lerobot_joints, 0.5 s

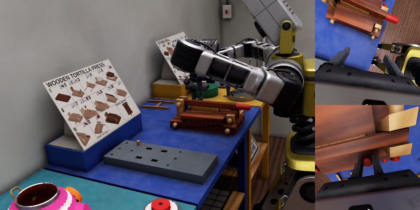R joints 91 61 -97 98 90 -84 -47, 452 -319 93, 0 0 -100, 99 -12 0, 26. L joints 116 19 -96 116 112 -63 4, 310 -56 234, 0 -34 -94, -100 0 0, 100. Torso joints 420. Base. Camera 41 1215 643, 36 -87 -33, -93 -35 -9
{"right_j1.pos": 91.0, "right_j2.pos": 61.2, "right_j3.pos": -97.3, "right_j4.pos": 97.9, "right_j5.pos": 89.5, "right_j6.pos": -83.6, "right_j7.pos": -46.5, "right_grip.pos": 24, "left_j1.pos": 116.2, "left_j2.pos": 19.3, "left_j3.pos": -95.5, "left_j4.pos": 115.6, "left_j5.pos": 112.2, "left_j6.pos": -62.8, "left_j7.pos": 4.1, "left_grip.pos": 91, "t1.pos": 419.7, "forward.pos": 0.0, "left.pos": 0.0, "turn_left.pos": 0.0}

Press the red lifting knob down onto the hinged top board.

{"right_j1.pos": 90.9, "right_j2.pos": 61.7, "right_j3.pos": -97.2, "right_j4.pos": 98.2, "right_j5.pos": 89.5, "right_j6.pos": -83.6, "right_j7.pos": -46.6, "right_grip.pos": 52, "left_j1.pos": 116.2, "left_j2.pos": 19.2, "left_j3.pos": -95.5, "left_j4.pos": 115.6, "left_j5.pos": 112.2, "left_j6.pos": -62.8, "left_j7.pos": 4.1, "left_grip.pos": 91, "t1.pos": 419.7, "forward.pos": -0.1, "left.pos": -0.1, "turn_left.pos": 0.0}
